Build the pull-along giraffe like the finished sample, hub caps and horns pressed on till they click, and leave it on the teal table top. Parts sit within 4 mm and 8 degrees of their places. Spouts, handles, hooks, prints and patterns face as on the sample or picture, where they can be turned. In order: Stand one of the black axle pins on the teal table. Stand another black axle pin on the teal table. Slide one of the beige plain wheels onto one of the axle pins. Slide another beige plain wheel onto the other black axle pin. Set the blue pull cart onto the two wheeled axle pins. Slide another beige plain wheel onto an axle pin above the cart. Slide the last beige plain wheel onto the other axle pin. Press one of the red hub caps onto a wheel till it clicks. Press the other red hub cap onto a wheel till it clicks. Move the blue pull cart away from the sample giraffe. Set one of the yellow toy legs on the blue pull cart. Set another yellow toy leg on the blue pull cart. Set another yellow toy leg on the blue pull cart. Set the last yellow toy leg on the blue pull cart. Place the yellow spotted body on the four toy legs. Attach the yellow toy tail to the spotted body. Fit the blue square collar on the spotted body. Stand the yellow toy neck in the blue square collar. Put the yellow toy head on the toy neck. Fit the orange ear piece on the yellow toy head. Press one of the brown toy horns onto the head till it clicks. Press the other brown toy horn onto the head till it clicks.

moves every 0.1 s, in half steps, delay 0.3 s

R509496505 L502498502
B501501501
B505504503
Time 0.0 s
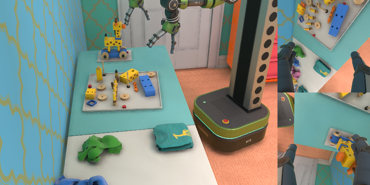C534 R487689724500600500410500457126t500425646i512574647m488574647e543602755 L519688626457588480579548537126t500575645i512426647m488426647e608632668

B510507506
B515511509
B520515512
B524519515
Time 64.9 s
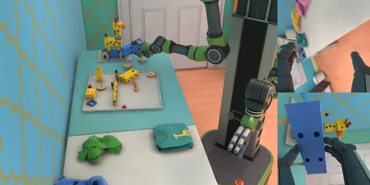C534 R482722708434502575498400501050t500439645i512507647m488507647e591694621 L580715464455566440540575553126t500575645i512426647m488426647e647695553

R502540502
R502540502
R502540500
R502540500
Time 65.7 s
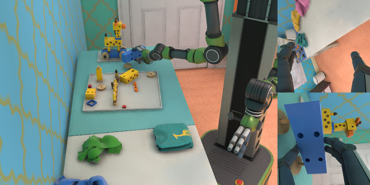C534 R482736708434502575499400501050t500439645i512507647m488507647e588695622 L580715464455566440540575553126t500575645i512426647m488426647e647695553

R500510502
hold
hold
hold
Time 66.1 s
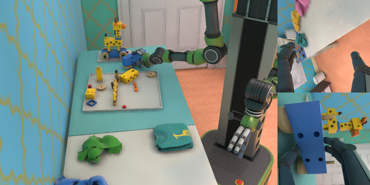C534 R481740708434502575499400501050t500439645i512507647m488507647e587695623 L580715464455566440540575553126t500575645i512426647m488426647e647695553

R502502500
hold
hold
hold
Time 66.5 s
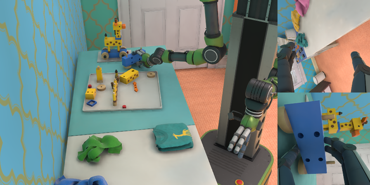C534 R481740708434502575499400501050t500440645i512507647m488507647e587695623 L581715464455566440540575553126t500575645i512426647m488426647e647695553

hold
hold
hold
hold
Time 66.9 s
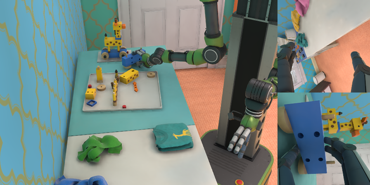C534 R481740708434502575499400501050t500440645i512507647m488507647e587695623 L581715464455566440540575553126t500575645i512426647m488426647e647695553

hold
hold
hold
Rt500521502i500485493
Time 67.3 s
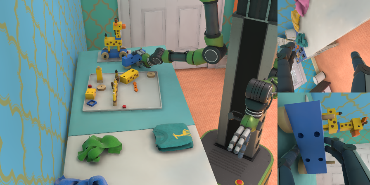C534 R481740708434502575499400501050t500440645i512507647m488507647e587695623 L581715464455566440540575553126t500575645i512426647m488426647e647695553

hold
hold
R502504502t500514502i500490496m500488495
Rt500503501i500497499m500497499
